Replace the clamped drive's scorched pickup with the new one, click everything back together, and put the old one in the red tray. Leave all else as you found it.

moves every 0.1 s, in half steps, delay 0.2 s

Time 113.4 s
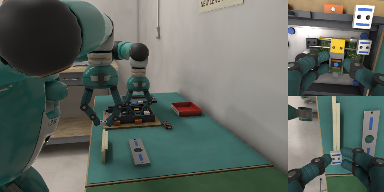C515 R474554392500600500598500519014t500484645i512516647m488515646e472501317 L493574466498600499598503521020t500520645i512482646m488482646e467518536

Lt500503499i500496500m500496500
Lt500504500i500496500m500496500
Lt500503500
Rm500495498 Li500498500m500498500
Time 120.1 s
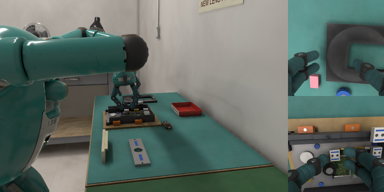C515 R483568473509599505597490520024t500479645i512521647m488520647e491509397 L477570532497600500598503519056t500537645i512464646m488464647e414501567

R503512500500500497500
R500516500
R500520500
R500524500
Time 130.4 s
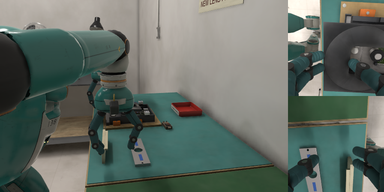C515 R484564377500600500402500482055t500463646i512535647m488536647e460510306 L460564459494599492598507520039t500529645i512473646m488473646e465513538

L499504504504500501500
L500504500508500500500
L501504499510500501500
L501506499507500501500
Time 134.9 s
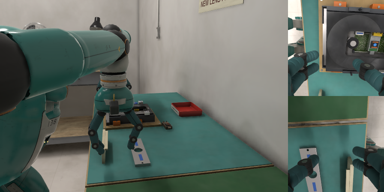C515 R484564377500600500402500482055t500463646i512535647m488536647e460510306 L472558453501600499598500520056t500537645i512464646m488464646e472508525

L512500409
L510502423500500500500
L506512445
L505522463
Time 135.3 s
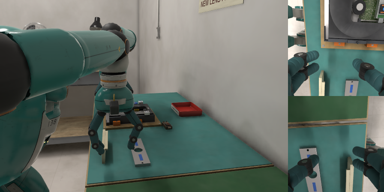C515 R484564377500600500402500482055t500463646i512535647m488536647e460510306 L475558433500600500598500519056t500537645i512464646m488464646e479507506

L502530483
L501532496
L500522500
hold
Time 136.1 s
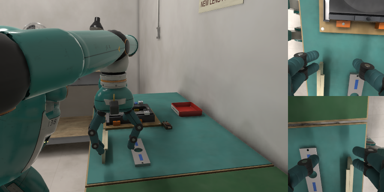C515 R484564377500600500402500482055t500463646i512535647m488536647e460510306 L475565426500600500598500519056t500537645i512464646m488464646e481511501

R503536506e507510504 L504536490500504500500
R502530507e507508504 L501530490500502500500
R497518514 L501518487
R496506518 L502506483
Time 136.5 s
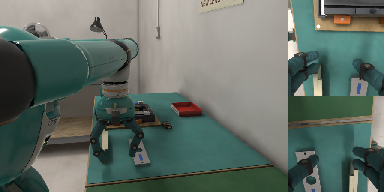C515 R485571378500600500401500483055t500463646i512535647m488536647e462512307 L476571424500600500599500516056t500537645i512464646m488464646e481515499

R497492514 L503492486
R499482510 L501482490
R497472509 L501472490
R499470507 L501468490
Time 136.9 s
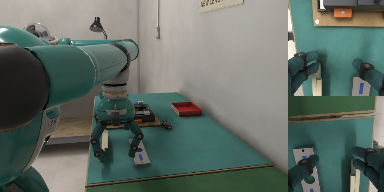C515 R484570380500600499402500483055t500463646i512535647m488536647e464513308 L477571423500600501599500515056t500537645i512464646m488464647e481515497

R500480508 L503476491m500501500
hold
L501496493
hold
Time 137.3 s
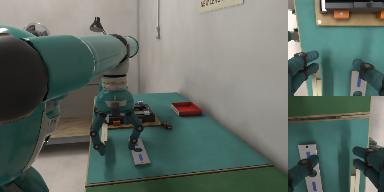C515 R485566380500600499402500482055t500463646i512535647m488536647e464512309 L477567423500600501599500514056t500537645i512464646m488464647e481512497

R497496509 L500494492
R497484509 L501482493
R499470510 L503468494
R499462521 L500460506
R497462535 L498462520
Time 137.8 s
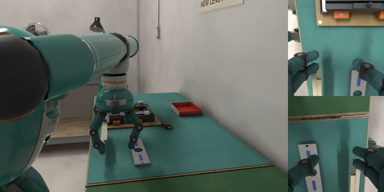C515 R484564380500600499402500482055t500463646i512535647m488536647e464510309 L477565423500600501599500514056t500537645i512464646m488464647e481511497

R495474551 L494474535
R493488565 L494486550
R490496582503502500500 L490492568497494500500
R489498598 L489496584
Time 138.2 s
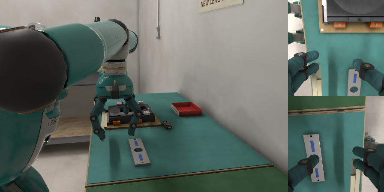C515 R483558387500600499402500482055t500463646i512535647m488536647e473511316 L475559430500600501599500514056t500537645i512464646m488464647e479508505

R487496606503502500500e571508599 L488498594497494500500m500501500
R488496608 L486496595
R488498608503502500500 L486496595499494499500e447492599
R487498606 L486496595e437488598
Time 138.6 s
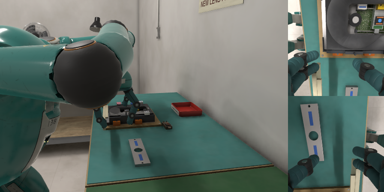C515 R481558407500600499402500481055t500463646i512535647m488536647e487514337 L473558450500600500599500516055t500537645i512464646m488464647e472509527

R487498604e530474601 L486498592497496500500
R488498599503502500500e522468593 L486498587
R489496584e514484577 L489498572
R491504564504502501500m500499499e508500558 L491504553500496500500
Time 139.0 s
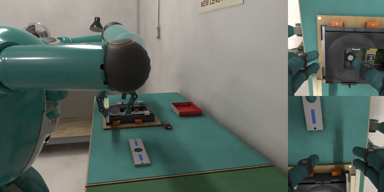C515 R478557429500600499402500481055t500463646i512535647m488536647e494510359 L470558471501600499598499517055t500537645i512464646m488464647e456507547

R495516545 L495514534
R498528531 L498528520
R498532520 L500534508497496500500
R499532510m500501500 L501532499
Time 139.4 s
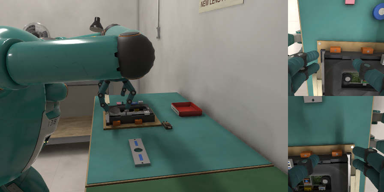C515 R476560440500600500402500480055t500463646i512535647m488535646e495512368 L468560483501600500598499518055t500537645i512464646m488464647e447508555

R497518506 L500518494
R499506504m500501501 L501506493
hold
hold
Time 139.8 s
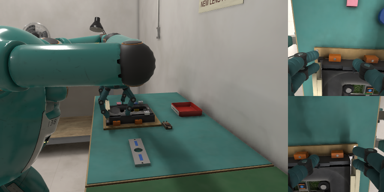C515 R476565441500600500402500480055t500463646i512535647m488536646e495515368 L468566484501600499598499519055t500537645i512464646m488464647e446510556

R499498507 Lm500499500
R502500507m500499500 L501500496
R504504510503500500500 L503504497500496500500
R504508510 L504508496
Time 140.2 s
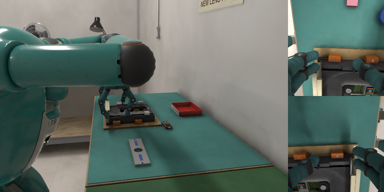C515 R476566441500600500402500480056t500463646i512535647m488537647e495515369 L468566484501600499598499519055t500537645i512464646m488464647e446510556

R503510508m500499500 L503510494499496499500
R502510507 L503512494
R499512507 L500512494
R499510507m500499500 L500508494m500501500
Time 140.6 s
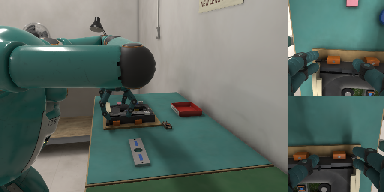C515 R477568442500600500402500479056t500463646i512535647m488536647e495516369 L468568484501600500598499519056t500537645i512464646m488464647e446511556

L501504493
hold
hold
R497500511m500499500 L503500489
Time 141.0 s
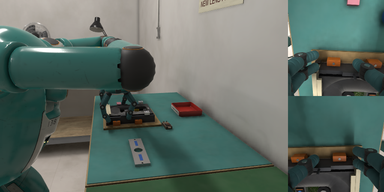C515 R477569442500600500402500479055t500463646i512535647m488536647e495517368 L468570484501600500598499519056t500537645i512464646m488464647e446512556

R496502516 L504502484
R498504517 L502504483
R498508517m500499500 L502508483
R498514517503504500500 L504514484
R498516517 L504516484m500499501
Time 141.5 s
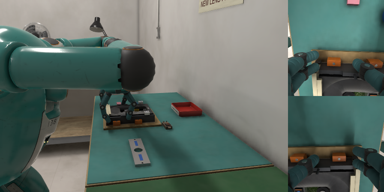C515 R477570442500600500402500478055t500463646i512535647m488536646e495518369 L468570484500600500598500518055t500537645i512464646m488465646e447513555

R498514517m500500501 L505514486
Lm500498501
L504506484
Lm500498502
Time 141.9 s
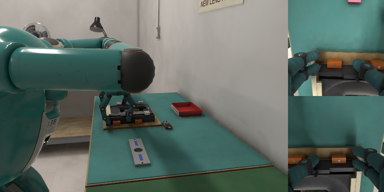C515 R477571442499600499403499477055t500463646i512535647m488535646e495519369 L468572484500600500598500518055t500537645i512464646m488465646e447514555

R498504517m500500502 L504504484
R499500516 L504498487
R499494513 L503494489
R497488511 L501490490
R499486510m500500501 L503486491m500498501
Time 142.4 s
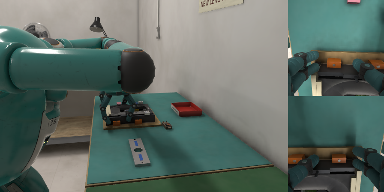C515 R477571442499600500403499477055t500463646i512535647m488536647e495518369 L468571484500600500598500518055t500537645i512464646m488464647e447513555

R499488510 L503488491
hold
Rm500499499
Lm500500499
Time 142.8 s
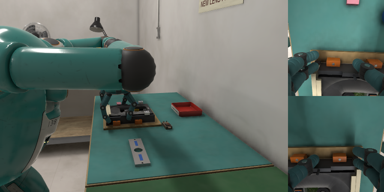C515 R477570442500600499402500478056t500463646i512535647m488537648e495518369 L468570484501600500598499519056t500537645i512464646m488463648e447513555

R497492509m500498498 L500494492
R500494500m500498498 L499494501m500500498
R501494490m500498498 L497494509m500500498
R503490486 L495492514
R504488484 L496490516
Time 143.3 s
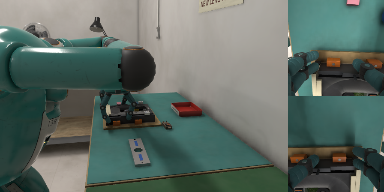C515 R477569441501600500402501478055t500463646i512535647m488536647e495517368 L468570484502600499598498519056t500537645i512464646m488463647e445512557

R503478489m500501500 L499480513
R501472493 L499472510m500501500
R501480496 L499480504
hold
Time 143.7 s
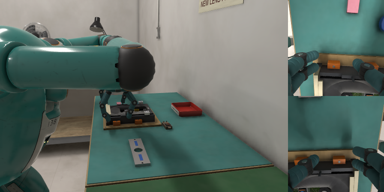C515 R478565438500600501402500480055t500463646i512535647m488535646e495515365 L467566487501600499598499520056t500537645i512464646m488463646e441509559

L500500500
hold
Ri500501500m500501501
Rt500494502i500506501m500506502
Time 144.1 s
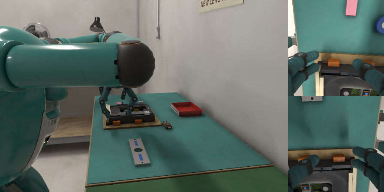C515 R478564438500600501402500480055t500463646i512535647m488535646e495514365 L467564488501600499598499521055t500537645i512464646m488464646e441509559

Rt500482503i500518502m500518503
Rt500473502i500526502m500528502
Rt500470498i500531498m500527499
Rt500481497i500522497m500521497
Rt500488497
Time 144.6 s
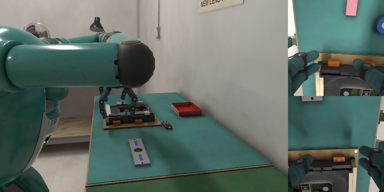C515 R478564438500600501402500480099t500441649i512557650m488558650e495514365 L467564488501600499598499521055t500537645i512464646m488464646e441509559

Rt500495499
hold
R500498500t500505500i500496500m500497500 L500498500t500496500i500504500m500504500
R500486500t500512500i500488500m500489500 L500486500i500505500m500505500
